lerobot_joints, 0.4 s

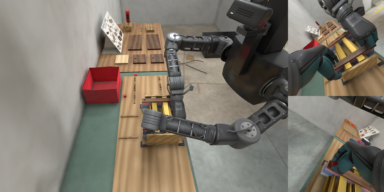R joints 97 21 -99 97 99 -45 0, 473 108 924, -6 4 -100, 27 96 2, 13, tips 15 31 124, 23 59 125, 6 59 125, -10 43 55. L joints 86 22 -73 51 114 -90 -74, 635 115 968, 0 0 -100, 24 97 -1, 36, tips 15 -21 124, 24 -72 125, 6 -73 126, -10 -41 66. Torso joints 252. Base. Camera 811 600 1698, -19 -68 -70, -96 28 -1
{"right_j1.pos": 96.7, "right_j2.pos": 20.6, "right_j3.pos": -98.9, "right_j4.pos": 96.8, "right_j5.pos": 99.0, "right_j6.pos": -44.6, "right_j7.pos": 0.5, "right_grip.pos": 14, "right_thumb_x.pos": 15.4, "right_thumb_y.pos": 30.7, "right_thumb_z.pos": 124.2, "right_index_x.pos": 23.0, "right_index_y.pos": 58.8, "right_index_z.pos": 125.5, "right_middle_x.pos": 5.6, "right_middle_y.pos": 59.3, "right_middle_z.pos": 124.6, "right_ring_x.pos": -10.4, "right_ring_y.pos": 43.0, "right_ring_z.pos": 55.4, "left_j1.pos": 86.1, "left_j2.pos": 22.3, "left_j3.pos": -73.4, "left_j4.pos": 50.7, "left_j5.pos": 113.7, "left_j6.pos": -89.9, "left_j7.pos": -74.1, "left_grip.pos": 38, "left_thumb_x.pos": 14.8, "left_thumb_y.pos": -21.2, "left_thumb_z.pos": 124.3, "left_index_x.pos": 24.1, "left_index_y.pos": -72.4, "left_index_z.pos": 125.4, "left_middle_x.pos": 6.3, "left_middle_y.pos": -72.7, "left_middle_z.pos": 125.6, "left_ring_x.pos": -9.9, "left_ring_y.pos": -40.7, "left_ring_z.pos": 65.6, "t1.pos": 251.5, "forward.pos": 0.0, "left.pos": 0.0, "turn_left.pos": 0.0}

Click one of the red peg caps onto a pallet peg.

{"right_j1.pos": 95.8, "right_j2.pos": 20.5, "right_j3.pos": -99.4, "right_j4.pos": 96.7, "right_j5.pos": 98.1, "right_j6.pos": -43.9, "right_j7.pos": 0.5, "right_grip.pos": 0, "right_thumb_x.pos": 17.6, "right_thumb_y.pos": 53.4, "right_thumb_z.pos": 116.3, "right_index_x.pos": 21.0, "right_index_y.pos": 44.5, "right_index_z.pos": 120.3, "right_middle_x.pos": 5.6, "right_middle_y.pos": 51.8, "right_middle_z.pos": 122.3, "right_ring_x.pos": -10.7, "right_ring_y.pos": 42.2, "right_ring_z.pos": 56.1, "left_j1.pos": 86.1, "left_j2.pos": 22.3, "left_j3.pos": -73.3, "left_j4.pos": 50.8, "left_j5.pos": 113.7, "left_j6.pos": -89.9, "left_j7.pos": -74.1, "left_grip.pos": 38, "left_thumb_x.pos": 14.7, "left_thumb_y.pos": -20.6, "left_thumb_z.pos": 124.3, "left_index_x.pos": 24.0, "left_index_y.pos": -72.5, "left_index_z.pos": 125.4, "left_middle_x.pos": 6.3, "left_middle_y.pos": -72.5, "left_middle_z.pos": 125.5, "left_ring_x.pos": -10.0, "left_ring_y.pos": -41.0, "left_ring_z.pos": 65.5, "t1.pos": 251.4, "forward.pos": 0.0, "left.pos": 0.0, "turn_left.pos": 0.0}
